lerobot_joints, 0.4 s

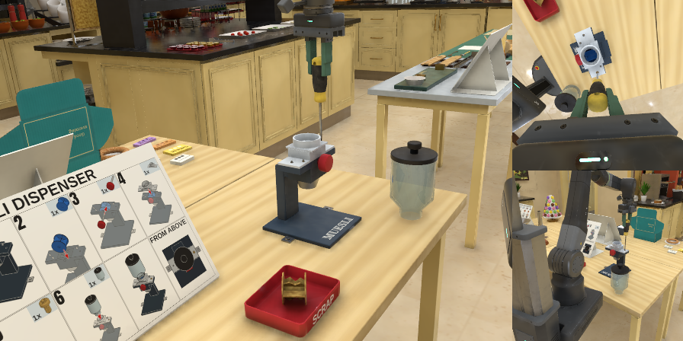R joints 4 30 72 0 78 -64, 569 -102 1118, 0 0 -100, 87 -50 0, 31. Torso joints 490. Base. Camera 281 1008 1325, 35 -86 -36, -93 -36 -6
{"j1.pos": 4.0, "j2.pos": 30.2, "j3.pos": 72.0, "j4.pos": -0.2, "j5.pos": 77.8, "j6.pos": -64.2, "grip.pos": 28, "t1.pos": 489.5, "forward.pos": 0.0, "left.pos": 0.0, "turn_left.pos": 0.0}

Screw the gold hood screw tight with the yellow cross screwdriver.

{"j1.pos": 4.3, "j2.pos": 30.3, "j3.pos": 72.3, "j4.pos": 0.2, "j5.pos": 77.2, "j6.pos": -8.6, "grip.pos": 0, "t1.pos": 489.2, "forward.pos": 0.0, "left.pos": 0.1, "turn_left.pos": 0.0}
